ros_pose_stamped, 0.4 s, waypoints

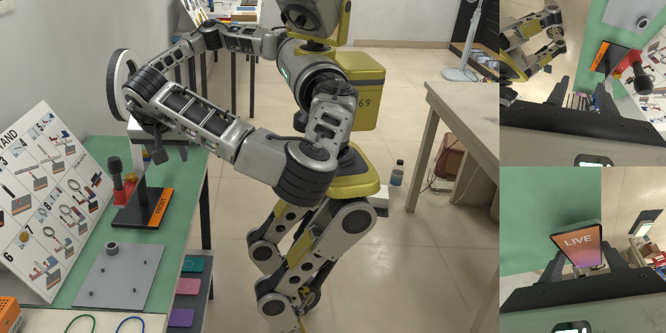R 423 -273 844, -46 6 -89, -15 -99 0, 69. L 397 245 1047, -8 -49 -87, 99 -16 0, 50. Base. Camera 324 1006 1472, -11 -85 -52, -99 12 1
right_pose: {position: {x: 0.4234, y: -0.2728, z: 0.8440}, orientation: {x: -0.969, y: 0.071, z: 0.237, w: 0.016}}
right_gripper: {position: 0.0689}
left_pose: {position: {x: 0.3972, y: 0.2452, z: 1.0467}, orientation: {x: 0.736, y: 0.625, z: -0.197, w: 0.167}}
left_gripper: {position: 0.0501}
base: {forward: 0.0000, left: 0.0000, turn_left: 0.000}

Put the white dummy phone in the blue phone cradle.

right_pose: {position: {x: 0.4290, y: -0.2194, z: 0.9491}, orientation: {x: -0.997, y: 0.074, z: 0.009, w: -0.002}}
right_gripper: {position: 0.0590}
left_pose: {position: {x: 0.3974, y: 0.2453, z: 1.0466}, orientation: {x: 0.736, y: 0.625, z: -0.197, w: 0.167}}
